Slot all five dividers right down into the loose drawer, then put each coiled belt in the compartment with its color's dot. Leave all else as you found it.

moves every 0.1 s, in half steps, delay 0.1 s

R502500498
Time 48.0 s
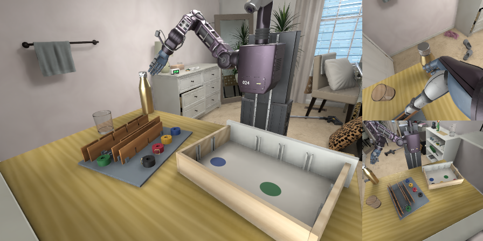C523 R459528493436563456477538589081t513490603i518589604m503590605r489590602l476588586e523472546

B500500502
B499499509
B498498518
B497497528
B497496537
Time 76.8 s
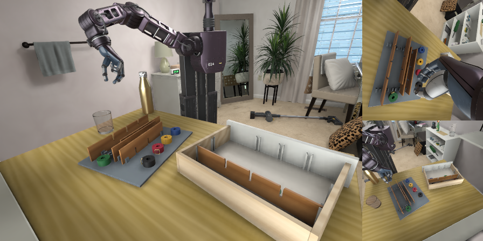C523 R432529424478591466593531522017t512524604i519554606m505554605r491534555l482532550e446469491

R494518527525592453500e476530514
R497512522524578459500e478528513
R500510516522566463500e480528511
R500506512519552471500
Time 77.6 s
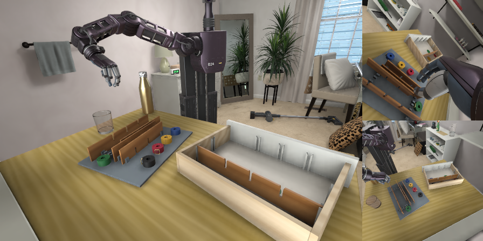C523 R431533430504600498589495454017t512524604i519554606m505554605r491534555l482532550e441475494

hold
R504498501500500500500
hold
R504502501t500501500i500499500
R504516501t501506499i500496499m500497499
R504536503t500503500i500498500m500497500
R502566500t501506498i500496499m500497499
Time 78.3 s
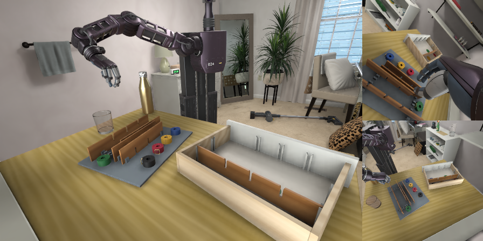C523 R431535430504600498589495454013t513527604i519552605m505553605r491534555l482532550e440476494

R502594500t500499500i500501500m500501500
R502620500i501500500m501500500
R504632501
R504630501t500499501m500500501
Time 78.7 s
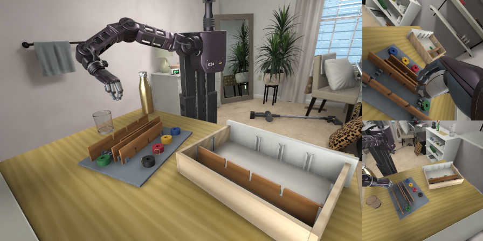C523 R431553430505600498589495454012t513528604i520551605m505552605r491534555l482532550e438487491

R504614501
R504586501
R504560501
R504530501
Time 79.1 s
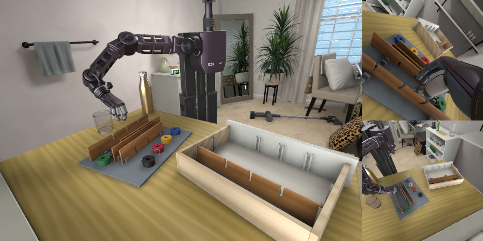C523 R431574430505600498589495454012t513527605i520551605m505552606r491534555l482532550e437500489

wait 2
R502498502
hold
R502502502
R502510500
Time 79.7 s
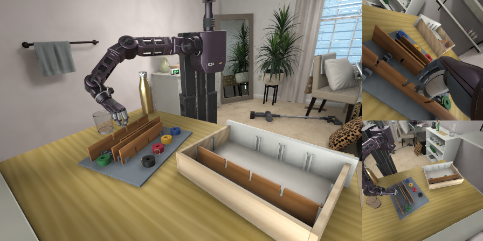C523 R431577430504600498589495454012t513527605i520551605m505552606r491534555l482532550e437501489

R504520501
R504530501
R502530500
R502528502
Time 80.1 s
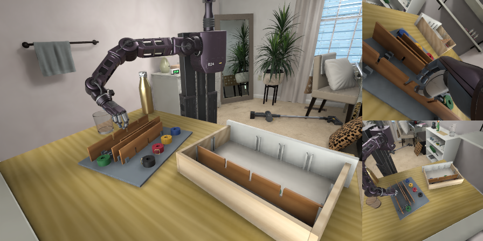C523 R431581430505600498589495454012t513527605i520551605m505552606r491534555l482532550e437506488

R502518502t500505500i499495500m500494500
R504510503
R504504501t500505500i500495500m500494499
Rt500505500i500495500m500494499
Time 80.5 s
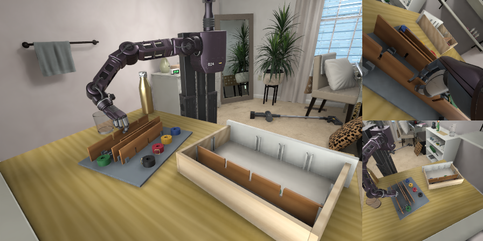C523 R431584430504600498589495454005t513531605i520548605m505548606r491534555l482532550e437508488

Rt500503499i500499500m500498499
Rt501508497i499498498m500497498r500500499l500501499
R502500502t501512495i499496497m500496497r500500497l501500498
hold
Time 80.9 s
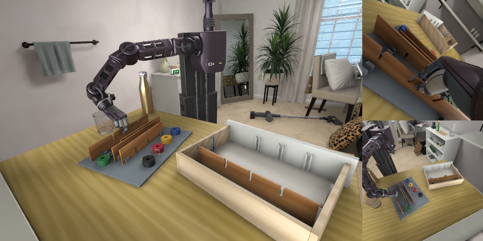C523 R431584430504600498589495454003t513531605i520547605m505546605r491534555l482533549e437508488

Rm499494498l501500498
Rr500500498l501500498
Rr500500498
R504498501r500500498l500500498
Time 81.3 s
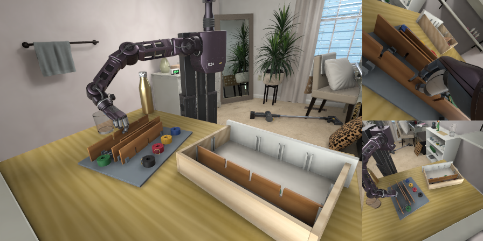C523 R431584430504600498589495454002t513532604i520546605m505546606r492534552l483533547e437508488

hold
Rr500500498l500500498
hold
hold
R504482501r500501498l500501499
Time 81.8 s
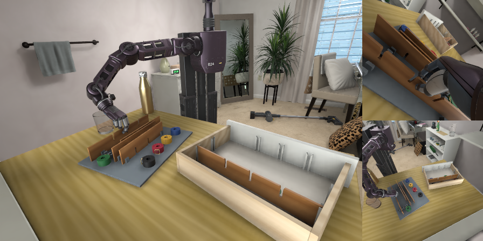C523 R431584430504600498589495454002t513532604i520546605m505546606r492534549l482533544e437508488

R504462501
R502434500
R502414502
R502398502
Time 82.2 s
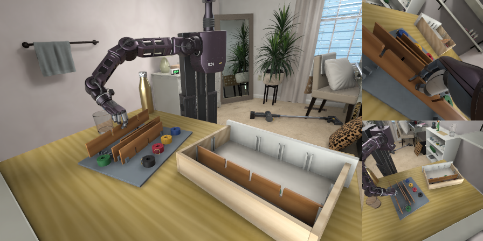C523 R431574430504600498589495454002t513532604i520546605m505546606r492535548l482534544e437499489

R504392503
R504390503
R504388501
R504392501500500498500
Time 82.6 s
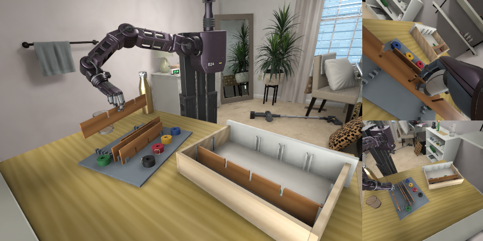C523 R431554430504600498589495454002t513532604i520546605m505546606r492535548l482534544e438485492

R502400500
R502420500
R502444500
R504470501
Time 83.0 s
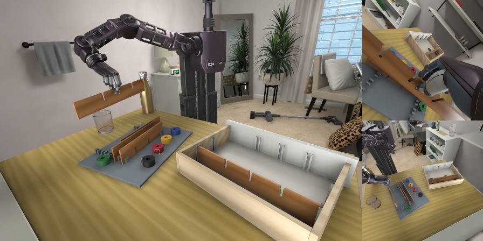C523 R431538430505600498589495454002t513532604i520546605m505546606r492535548l482534544e440477494

hold
hold
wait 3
R502500500
hold
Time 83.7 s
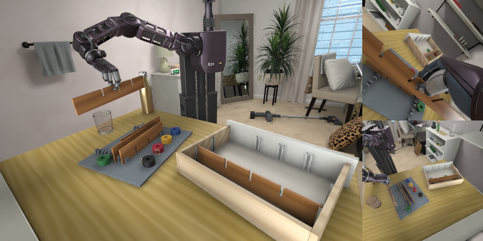C523 R431537430505600498588495454002t513532604i520546605m505546606r492535548l482534544e440477494

hold
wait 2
B504502500
B511506500
B520511501
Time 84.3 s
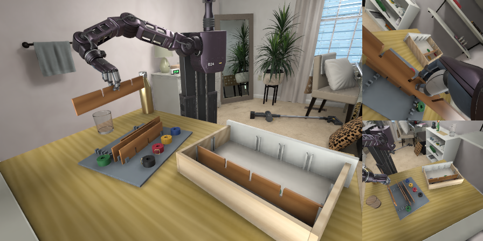C523 R432537430505600498588494454002t513532604i520546605m505546606r492535548l482534544e442477492

B527516502
B535521502
B542525502
B548528502
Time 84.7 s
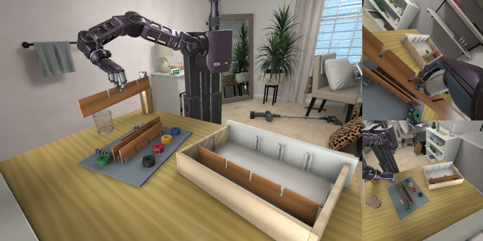C523 R443537421505600498589494454002t513532604i520546605m505546606r492535548l482534544e454477483

B554531503
B558533503
Rt502510497i498495499m500494497r500501499l500501499 B560535504
B562536504
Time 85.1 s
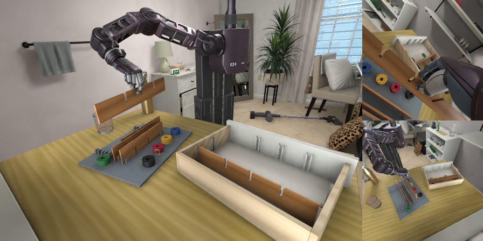C523 R465537404505600498589495455002t513532604i520546605m505546606r492535548l482534544e476477465

B564537504
B564537503
B563537503
B562536503
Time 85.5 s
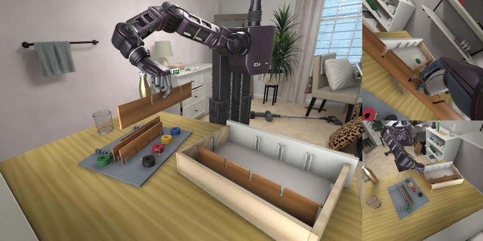C523 R490537385505600498590495456002t513532605i519547605m505545605r492535547l482535543e501477446

B559534503
B554531503
B549529503
Rt500511496m500495497r499501500 B543525503
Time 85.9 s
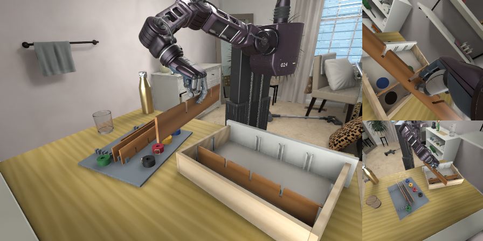C523 R513537367505600498590495457002t513532605i519547605m505545605r492535547l482535543e522477430

B537522502
B530517501
B522513501
B515508501
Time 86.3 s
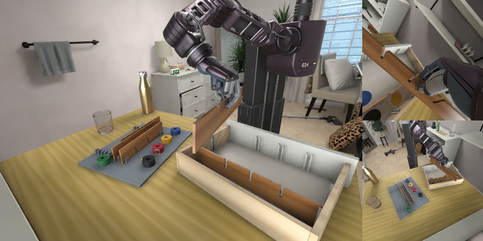C523 R528537357505600498590495457002t513532604i519547605m506546605r491536547l482535543e535477420

hold
hold
hold
hold
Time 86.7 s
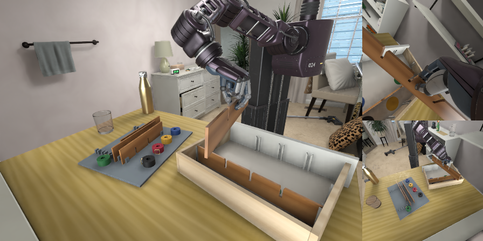C523 R530537355505600498590495457002t513532604i519547605m506546605r491536547l482535543e536477419

hold
hold
hold
hold
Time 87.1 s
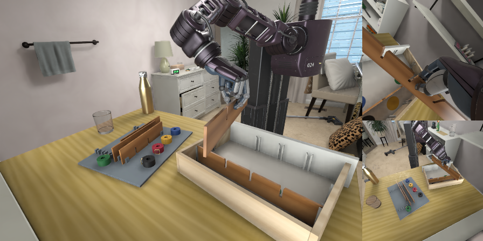C523 R530537355505600498590495457002t513532604i519547605m506546605r491536547l482535543e536477419

hold
R504504503
R504516501e498522498
R504532501e498538498
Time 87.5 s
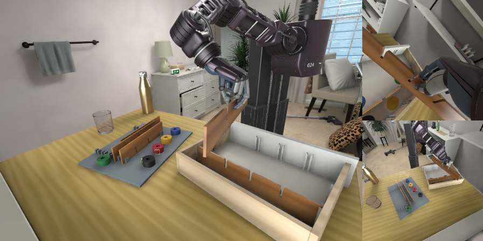C523 R530537355505600498590495457002t513532604i519547605m506546605r491536547l482535543e536478419

R502542500e500550498
R502538500e500546498
R502526502e500532498
Rm499496498
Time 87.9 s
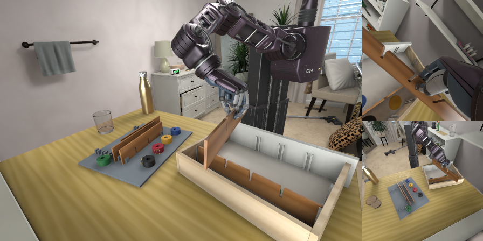C523 R530545355505600498590495457002t513532604i519547605m506546605r491536547l482535543e536485419

hold
R504498501
hold
hold
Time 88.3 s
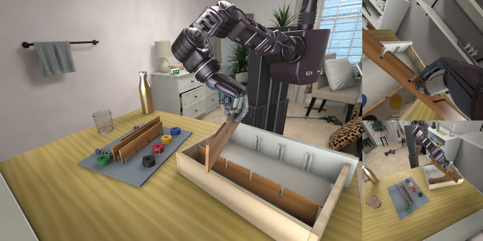C523 R530545355505600498590495457002t513532604i519547606m505546605r491536547l482535543e536485419

R504516503500502500500
R506532503500508500500
R514546504498524500500
R521544507496540501500
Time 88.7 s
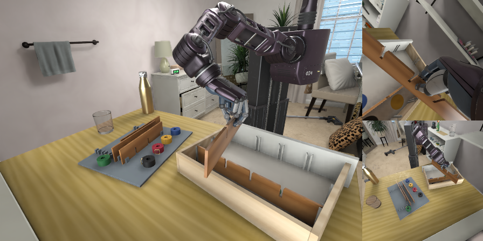C523 R530551355505600497587494452002t513532604i519547606m505546605r491536547l482535543e536486420

R526534512496556501500
R528518514495564503500
R530506513493568503500
R530498513493568503500
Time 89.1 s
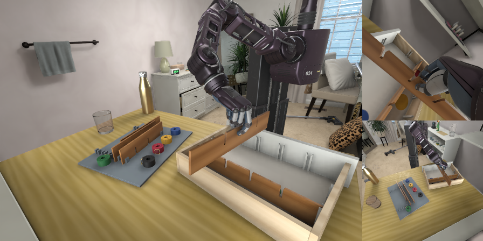C523 R535555357502600493562493422002t513532604i519547606m505546605r491536547l482535543e537477429

R531496511495568503500
R531496511497568504500
R531500509497568504500
R531500509498566502500
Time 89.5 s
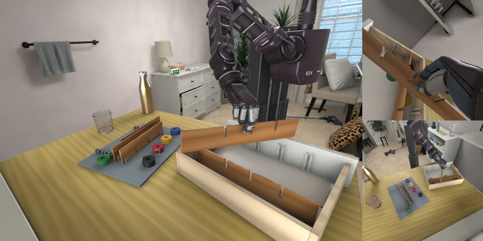C523 R540555359496600491522492403002t513532604i519547606m505546605r491536547l482535543e541468434

R531500509498566502500
R531500511500568502500t500510496i499494497
R531500509500568502500
R531502509500566502500e526486460
